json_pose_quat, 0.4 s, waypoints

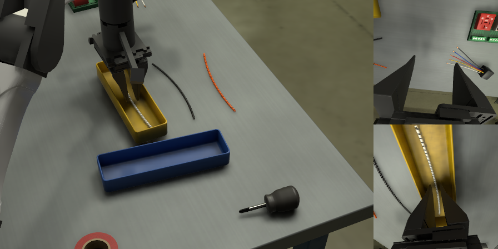R 355 30 840, 0 0 -100, -98 -17 0, 16. L 398 291 930, -6 -4 -100, -4 100 -4, 75. Camera 223 -795 1553, 20 70 -69, 96 -27 0
{"right": {"position": [0.355, 0.030, 0.840], "rotation": [0.003, -0.766, 0.643, -0.001], "gripper": 0.016}, "left": {"position": [0.398, 0.291, 0.930], "rotation": [0.030, 0.020, -0.999, 0.021], "gripper": 0.075}}

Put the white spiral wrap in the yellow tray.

{"right": {"position": [0.352, 0.027, 0.858], "rotation": [-0.002, -0.766, 0.643, -0.001], "gripper": 0.044}}
